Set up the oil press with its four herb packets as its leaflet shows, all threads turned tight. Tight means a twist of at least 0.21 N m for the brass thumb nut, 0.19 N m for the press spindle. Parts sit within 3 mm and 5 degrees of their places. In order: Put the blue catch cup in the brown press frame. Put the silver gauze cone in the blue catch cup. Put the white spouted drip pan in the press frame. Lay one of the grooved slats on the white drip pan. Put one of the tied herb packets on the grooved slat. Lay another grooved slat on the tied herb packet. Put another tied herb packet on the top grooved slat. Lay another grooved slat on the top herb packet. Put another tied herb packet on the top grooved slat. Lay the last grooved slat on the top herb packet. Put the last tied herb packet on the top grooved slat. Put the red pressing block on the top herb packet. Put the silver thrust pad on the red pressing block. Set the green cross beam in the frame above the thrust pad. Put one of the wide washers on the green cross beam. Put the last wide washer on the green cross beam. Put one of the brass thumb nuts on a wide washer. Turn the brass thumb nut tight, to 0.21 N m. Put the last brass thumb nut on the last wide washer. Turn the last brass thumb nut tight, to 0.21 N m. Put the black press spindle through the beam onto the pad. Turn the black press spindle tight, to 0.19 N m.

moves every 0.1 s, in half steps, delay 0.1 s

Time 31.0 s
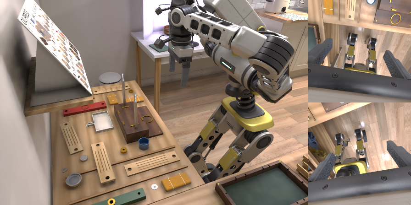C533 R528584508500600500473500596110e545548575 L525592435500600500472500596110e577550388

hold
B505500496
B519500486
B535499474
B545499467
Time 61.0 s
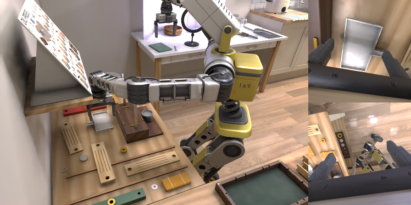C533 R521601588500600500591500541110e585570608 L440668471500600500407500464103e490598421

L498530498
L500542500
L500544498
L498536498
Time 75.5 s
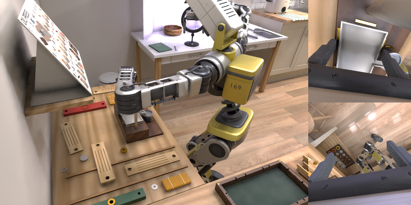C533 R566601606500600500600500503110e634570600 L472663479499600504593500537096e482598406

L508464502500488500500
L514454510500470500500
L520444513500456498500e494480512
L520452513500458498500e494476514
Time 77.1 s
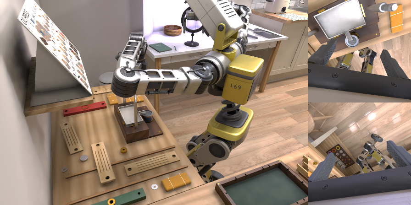C533 R566601606500600500600500503110e634570600 L484629488499600503518497598096e479585415

L512448514500448498500
L510456512500458500500
L506468508500470500500
L506470506500472498500
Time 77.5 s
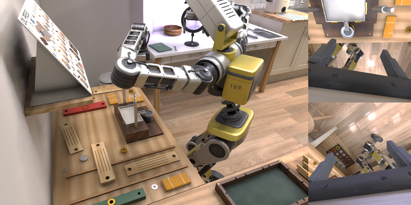C533 R566601606500600500600500503110e634570600 L487618491498600503481497598096e479578419

L508466508500468498500
L508466508500470500500
L506472506500474500500
L502484504
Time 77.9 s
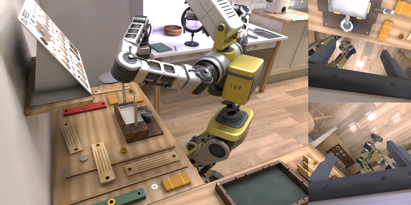C533 R566601606500600500600500503110e634570600 L488612492499600502462498592096e479575421

L500494502500496500500
hold
hold
L500502500
R500508500 L500508500
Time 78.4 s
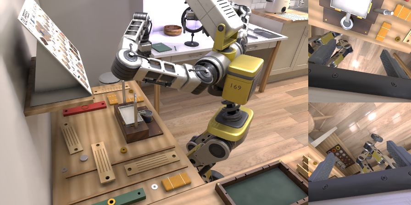C533 R566601606500600500600500503110e634570600 L488609493499600502456497590096e479573422

R500520500e500518500 L500520500e502516498
R500534500e500534500 L500534500e502532498
R500544500e500544500 L500544500e500542498
R500550500e502546502 L500550500e500544498
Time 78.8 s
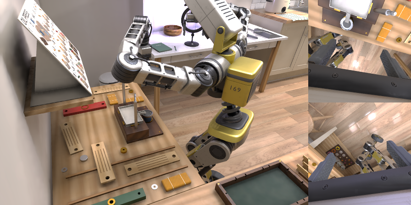C533 R566607606500600500600500503110e634577600 L488615493499600502456497590096e479579422

R500550500e502546502 L500550500e500546498
R500544500e500542500 L500544500e500544500
R500540500e500540500 L500540500e500542500
R500538500e500540500 L500538500e500540500
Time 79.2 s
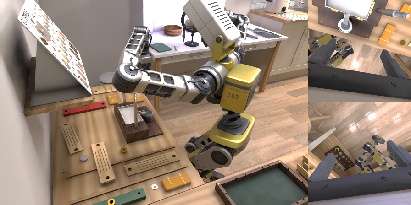C533 R566617606500600500600500503110e634586600 L488626493499600502456497590096e479589422

R500538500e498540500 L500540500e500540500
R500540500e500542500 L500542500e500542500
R500542500e500542500 L500542500e500542500
R500542500e500542500 L500540500e500542500
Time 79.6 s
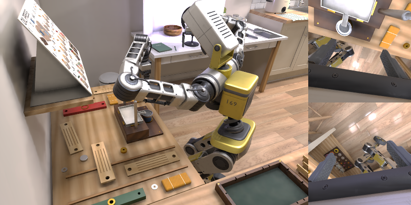C533 R566625606500600500600500503110e634593600 L488633493499600502456497590096e479596422

R500540500e500540500 L500540500e500542500
R500534500e498538500 L500536500e500538500
R500524500e498530498 L500524500e502530502
L500510500
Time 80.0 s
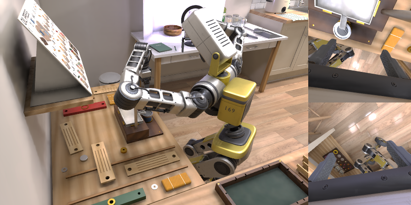C533 R566633606500600500600500503110e634602600 L488642493499600502456497590096e479605422

hold
hold
hold
hold
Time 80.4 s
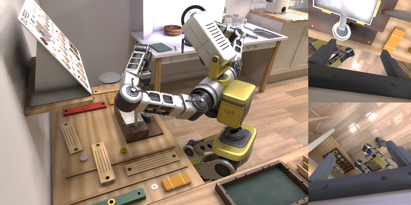C533 R566634606500600500600500503110e634603600 L488643493499600502456497590096e479606422

L492492484500500500478
L483484468
L477476455
L475474451
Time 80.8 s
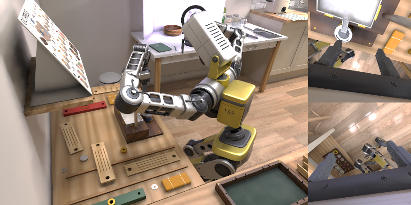C533 R566634606500600500600500503110e634603600 L486641488499600502456497590074e481608417

L477480457
L479488467
L467496463
L451506453
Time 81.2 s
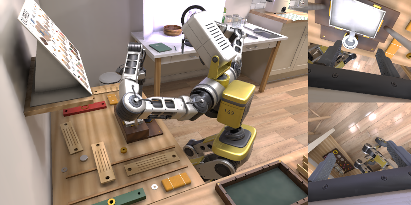C533 R566634606500600500600500503110e634603600 L481637479499600503456497590074e483611410

L437532456
L429556468
L438562484
L450554493
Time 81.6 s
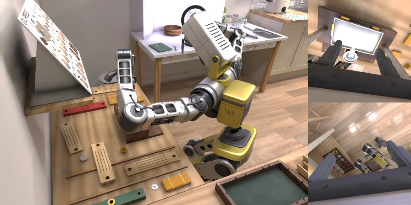C533 R566634606500600500600500503110e634603600 L467645471499600502456497590074e484618405

L466540497e502506496
L474532499
R500500500 L466540497500498500500
L450558491500496500500
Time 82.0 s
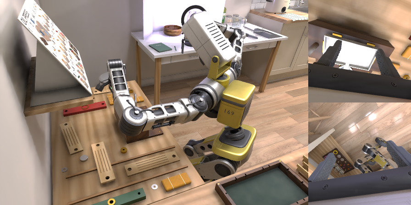C533 R566634606500600500600500503110e634604600 L461653470499600502456497590074e485619404

L435568480500494500500
L431566470500490500500
L435552458500486500500
L443536450500484500500
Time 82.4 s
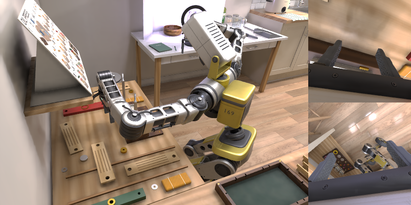C533 R566634606500600500600500503110e634603600 L446668465500600502451498587074e484624403

L459520457500486500500
L471510467500488502500
L471504465500480502500
L463504455500468500500
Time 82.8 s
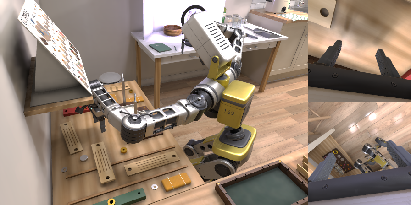C533 R566634606500600500600500503110e634603600 L438671457499600502443498582074e485625402

L453504451500452498500
L447502455500438498500
L447500467498432500500e487490520
L453500479498434500500e487490522
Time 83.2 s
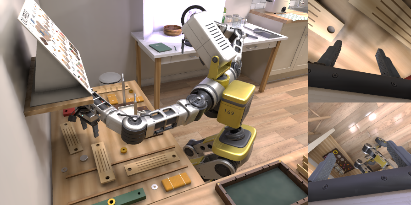C533 R566634606500600500600500503110e634604600 L429672447500600502419499558074e485626402

L464498489500444500500e489492520
L474500493500454500500
L480500497498464500500
L482500498498466500500
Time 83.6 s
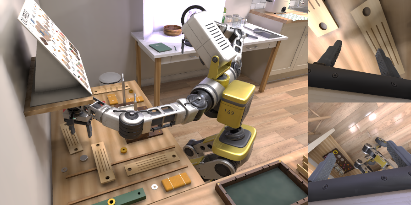C533 R566634606500600500600500503110e634603600 L420672444500600501401500515074e482624407

L476498499500456500500
L468498497500444500500
L464498497500438500500
L466500497498440500500
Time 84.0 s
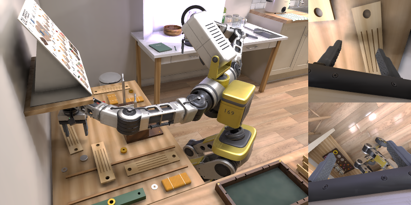C533 R566634606500600500600500503110e634603600 L414672443500600501402500479074e479623413

L474500497498452500500
L482500498500468500500
L492498498500484500500
hold
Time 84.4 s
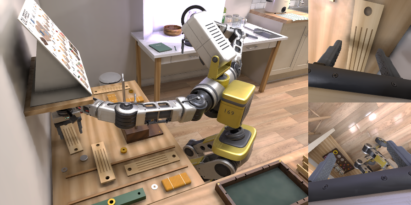C533 R566634606500600500600500503110e634603600 L409672443501600500413501450074e477623419

L500500500
hold
L500502500
L498512500
L498526500
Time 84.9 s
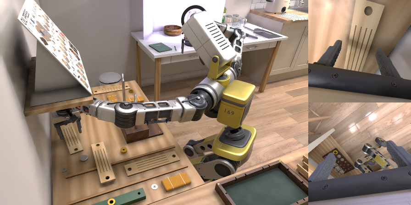C533 R566634606500600500600500503110e634603600 L409672443500600500414500449074e476623419

L498534502
L498536502
L500528500
L500518500
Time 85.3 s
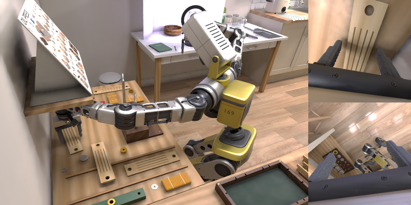C533 R566634606500600500600500503110e634603600 L408679443501600500414500450074e476626419

L500508500
hold
L500500500
L500500500500500502472
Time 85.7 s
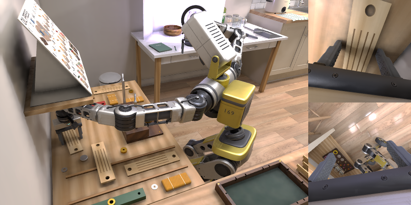C533 R566634606500600500600500503110e634603600 L409681443500600500414500450074e476626418

hold
hold
hold
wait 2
L510484502
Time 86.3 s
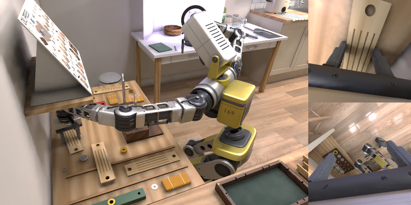C533 R566634606500600500600500503110e634603600 L409681443500600500414500449055e476626418

L524470505500502500500
L552466513
L577468520500502498500
R500500500 L591476524500504498500
